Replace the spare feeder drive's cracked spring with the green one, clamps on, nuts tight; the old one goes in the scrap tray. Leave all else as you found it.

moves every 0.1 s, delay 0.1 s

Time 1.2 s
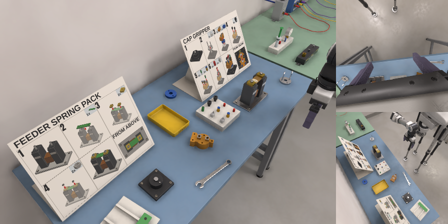C544 R617660411500600500438500421110e680639463

hold
B501502500
B505507498
B511514497
B516522495
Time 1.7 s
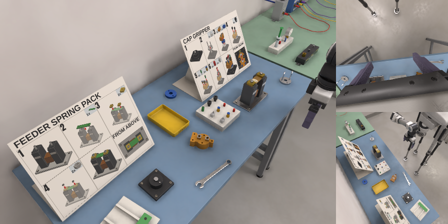C544 R613660411500600500438500422110e678639462

B521528494
B525534492
B529538491
B531541490
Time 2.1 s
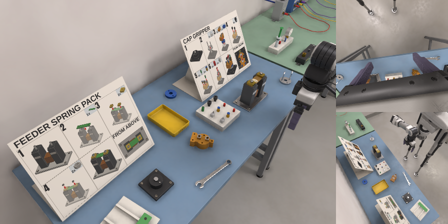C544 R598660409500600500436500423110e665639459

B532542490
B532543490
B531542490
B530540491
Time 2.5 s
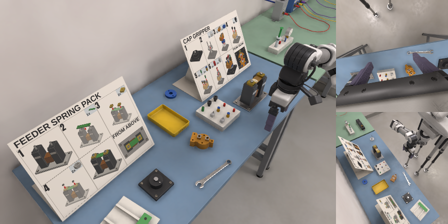C544 R581660407500600500434500425110e647639455

B527536492
B524531493
B519526493
B514519495
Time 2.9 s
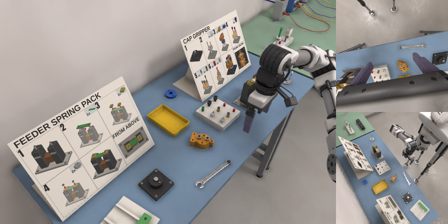C544 R566660406500600500432500426110e634639453

B509512497
hold
hold
hold
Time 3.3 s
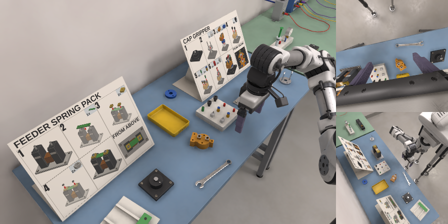C544 R564660406500600500432500427110e631639452

hold
hold
hold
hold
R503500509500504500460e515494497
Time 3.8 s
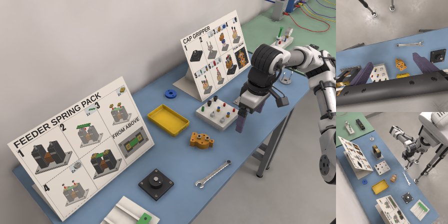C544 R564660406500600500432500427110e631639452

R506500519500511500460e529488493
R509500527500527500460e539483489
R509500530500542500460e539482486
R509500529500552500460
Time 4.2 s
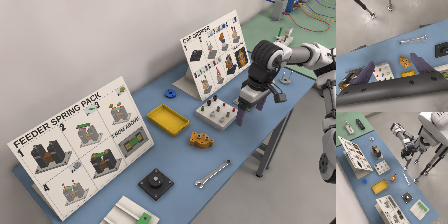C544 R566660413500600500416500446084e644633448

R509500527500556500460e530485485
R508500525500557500460
R507501525500557500460
R508500525501557500460e517492490
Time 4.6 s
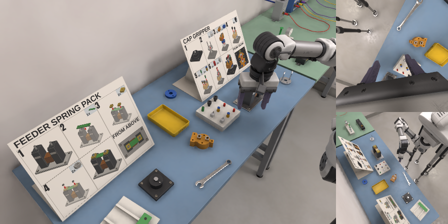C544 R570660424500600499402500520070e656626441

R508500524501557500500e512502497
R507500524500557500500e509507500
R507500525500557500463e508508501
R508500525500557500500e509504498
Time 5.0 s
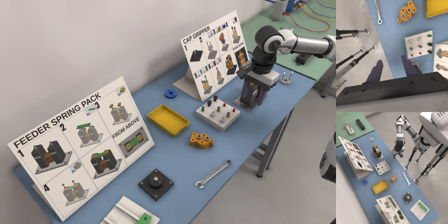C544 R573660434500600500446500584037e660628441

R508500525500557500500e509502498
R508500524500557500500e506505500
R507500524500557500500e505503499
R508501525500557499500e505503499
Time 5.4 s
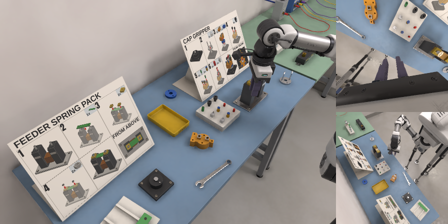C544 R577660445500600499532501595022e663629440

R508501525500557499500e505499497
R508501525501557500500e505501498
R508501525501557500500e504500498
R508501525500558500500e503501499
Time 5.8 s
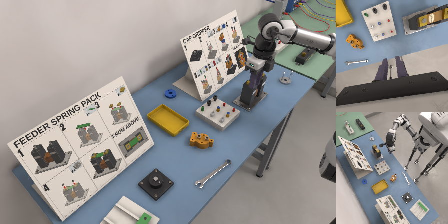C544 R580660455500600500590500543022e665630439

R507502525500558500500e502503501
R507502524500557500500e502502500
R508503524500557500500e501500499
R508503525500557499500e501500499
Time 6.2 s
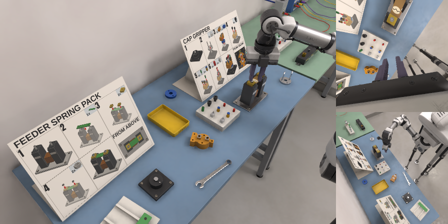C544 R583661465500600500594500465022e666630439

R508504525500557499500e500501501
R508506527500554500500e500505503
R509510528501549500500e501504502
R507513524500535500500
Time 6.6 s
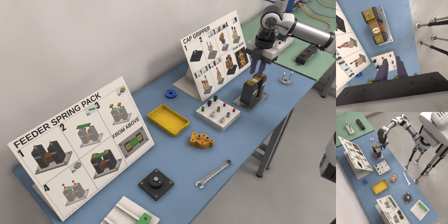C544 R587664476500600500545500410022e666632440

R505514516500520500500
R503510508
R501504503501502500500
hold
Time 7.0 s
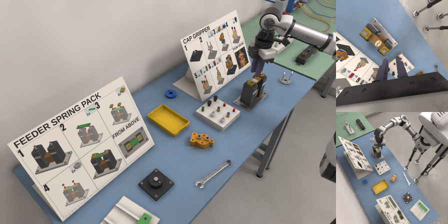C544 R588668481500600500528500404022e666632440

hold
hold
R502508507
R503518514500499500500
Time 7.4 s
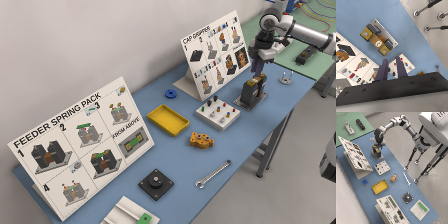C544 R589669481500600500528500404022e666633440

R503529517
R502533515
R502530509
R500523504
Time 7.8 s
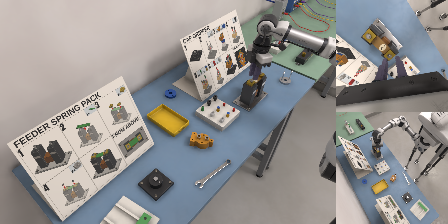C544 R590679487500600500528500404022e667639443

R500512500
hold
R500502500
hold
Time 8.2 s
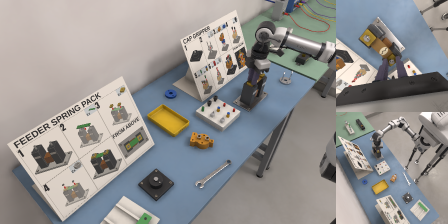C544 R590683487500600500528500404022e667640443

hold
R500501500
R501499500
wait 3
R500500500500500500478
hold
hold
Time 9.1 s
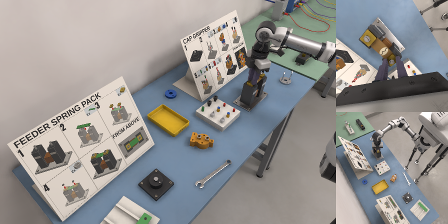C544 R590683487500600500528500404022e667640443

hold
R500500500
hold
R500500500500498500500
R500500500500487500500
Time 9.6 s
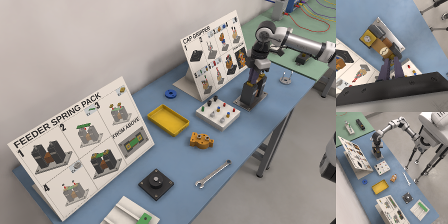C544 R590683487500600500529500404012e667640443

R500500500500474500500
R500500500500459500500
R500499500500449500500e499514505
R500499499500444500500
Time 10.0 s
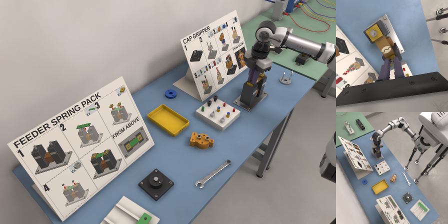C544 R590683487500600500565500424012e667643444

R500499499500443500500e500501500
R500499499500442500500
R500499499500442500500e500499500
R500499499500442500500e501496498
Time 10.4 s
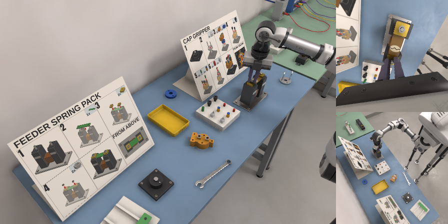C544 R590683487500600500600500503012e667645445

R501499499500442500500
R501499499500442500500
R501499499500443500500e501498499
R501499499500443500500
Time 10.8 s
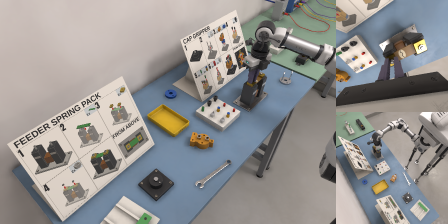C544 R590683487500600500567500574012e667645445

R501499499500442500500e501501500
R501499499500442500500e500497499
R501499500500442500500e501495498
R501499500500443500500
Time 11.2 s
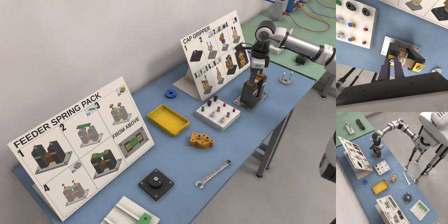C544 R589683487500600500493500600012e667644444

R501499500501443500500e500500500
R501499500501442500500e500497499
R501499500501442500500
R501499500500442499500e501499499
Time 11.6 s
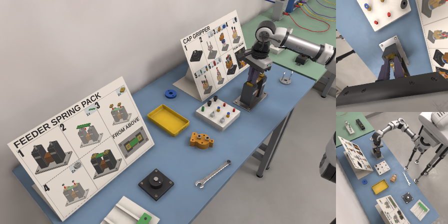C544 R590683487500600500430500572012e667644445

R501499501500443499500e499496499
R501499501500443500500
R501499501501442500500e500504501
R501499501501442500500e501496498
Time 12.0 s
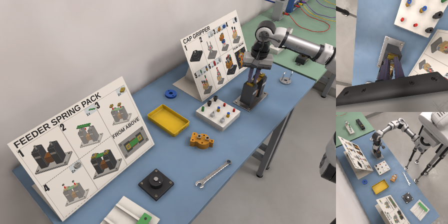C544 R590683487500600499400500500012e667645445

R500499501501444500500
R500499501500452500500
R500499501500463500500
R500499501501479500500
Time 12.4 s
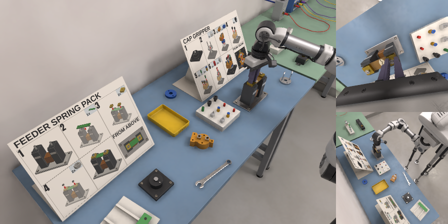C544 R590683487500600499425500434012e666646445

R500499501501492500500
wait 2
R500499501500501500515
R500499501500501500508
hold
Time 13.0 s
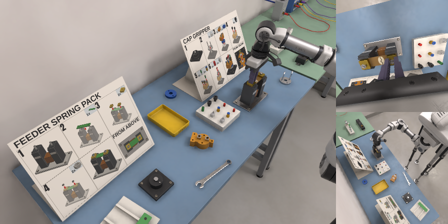C544 R590683487500600499434500425012e666647445

hold
R500500500500503500500
R499500499500518500500e502493497
R500500499500536500500
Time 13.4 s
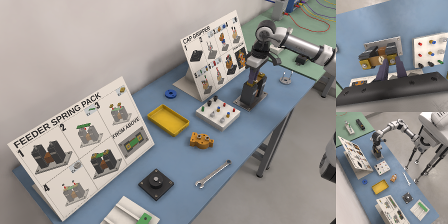C544 R590683487500600500427500431020e667646445

R500500500500550500500
R500501500500557500500
R500500500500559500500
R500500500500560500500
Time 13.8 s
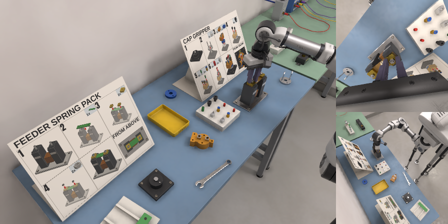C544 R590683487500600500400500499020e667640443

R500500500500560500500
R500500500500560500500
R500500500500559500500e500491496
R500500500500560501500e500496498
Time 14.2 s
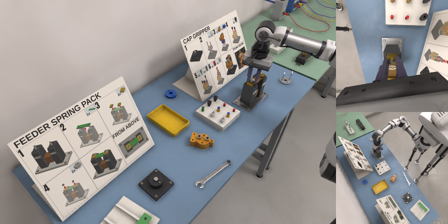C544 R590683487501600500432500573020e666635441

R500500500500560501500e501498499
R500500500500560500500e501501500
R500500500499559500500
R500500500499559500500e500503501
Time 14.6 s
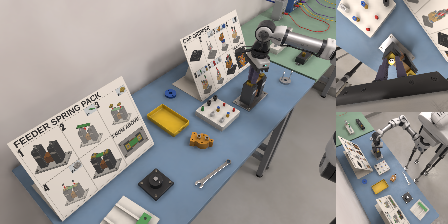C544 R590683487500600500498500600020e666635441

R500499500500560500500e500500500
R500500500500560500500e501503501
R500500500500560500500e500500500
R500500500500560500500e500500500
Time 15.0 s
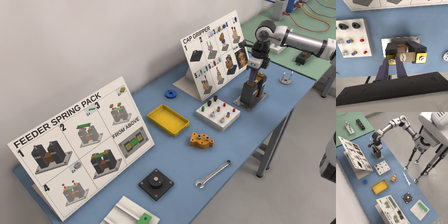C544 R590683487500600500579500561020e667635441

R500500500500560500500e500502501
R500500500500560500500
R500501500500560500500e500503501
R500500500500560500500
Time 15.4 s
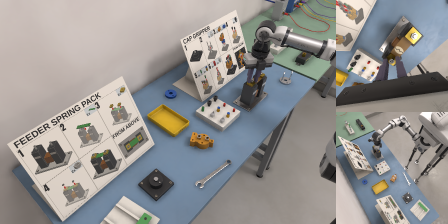C544 R590683487500600500600500493020e667635441

R500500500499559500500e499499500
R500499500499559500500e499500501
R500500500499555500500
R500501500500548500500e500500500
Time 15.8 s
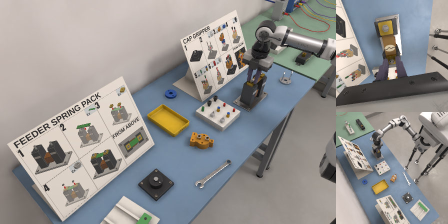C544 R590683487500600500562500422020e667634441

R500500500500530500500
R500500500500512500500
hold
hold
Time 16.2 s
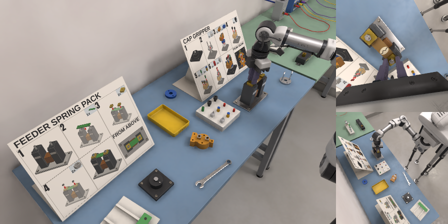C544 R590683487500600500531500405020e667634441

hold
R500500500500500500480
hold
hold
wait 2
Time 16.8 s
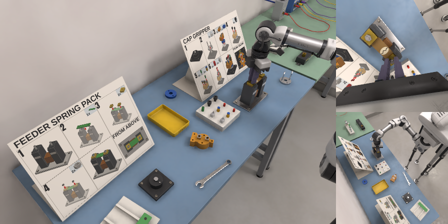C544 R590683487500600500531500405012e667634441

hold
R500500500500490500500
R500500500500472500500
R500500500500456500500
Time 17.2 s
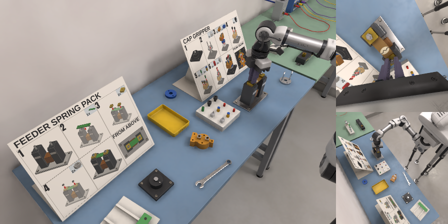C544 R590683487500600500553500415012e667636441

R500500500500446500500
R500500500501442500500
R500500500501440500500e500518507
R500500499500440500500
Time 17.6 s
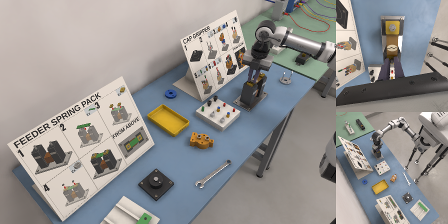C544 R590683487500600500595500470012e667642444

R500500499500441500500e500509503
R501500499500441500500e501499499
R501500499500440500500
R501500500500440500500e500500500
